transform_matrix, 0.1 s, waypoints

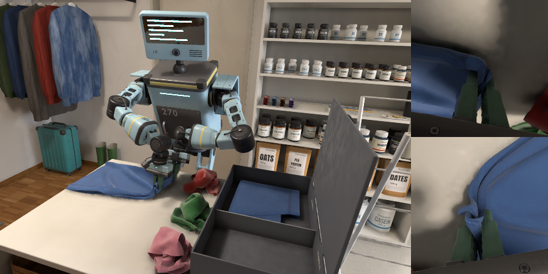R 497 79 833, 12 -4 -99, -5 -100 4, 7. L 370 96 834, 44 -4 -90, 4 100 -3, 7. Base. Camera 1412 606 1467, -89 -30 -35, -33 94 4
right matrix: 0.992 -0.050 0.119 0.497 -0.045 -0.998 -0.045 0.079 0.121 0.039 -0.992 0.833; gripper: 0.007
left matrix: -0.899 0.040 0.435 0.370 0.023 0.999 -0.044 0.096 -0.436 -0.030 -0.899 0.834; gripper: 0.007
base: 0.000 0.000 0.000

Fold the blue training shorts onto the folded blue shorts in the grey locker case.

right matrix: 0.992 -0.034 0.118 0.503 -0.027 -0.998 -0.059 0.068 0.119 0.056 -0.991 0.880; gripper: 0.006
left matrix: -0.901 0.025 0.434 0.374 0.004 0.999 -0.050 0.088 -0.435 -0.043 -0.900 0.878; gripper: 0.006
